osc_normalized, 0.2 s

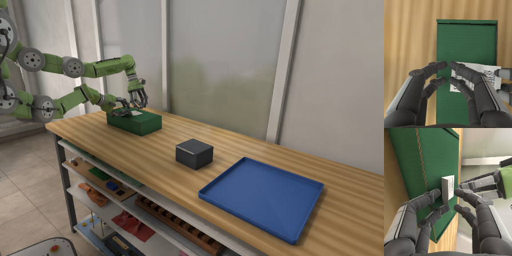R 596 159 116, 84 22 -50, 49 13 86, 25, tips 19 -21 146, 18 20 148, -18 20 148, -18 -5 147. L 705 176 116, 10 -36 -93, -97 -26 0, 3, tips 19 9 147, 18 -9 147, -18 -10 147, -18 10 147. Base. Camera 96 -1063 508, 58 73 -36, 79 -61 3

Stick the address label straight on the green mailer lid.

[0.001, 0.002, 0.007, -0.001, 0.008, 0.000, 0.80, 0.000, 0.016, 0.000, 0.000, -0.025, -0.003, 0.000, -0.024, -0.003, 0.000, 0.000, 0.000, -0.078, 0.140, 0.010, 0.000, 0.000, 0.000, 0.96, 0.000, 0.000, 0.000, 0.000, 0.000, 0.000, 0.000, 0.000, 0.000, 0.000, 0.000, 0.000, 0.000, 0.000, 0.000]
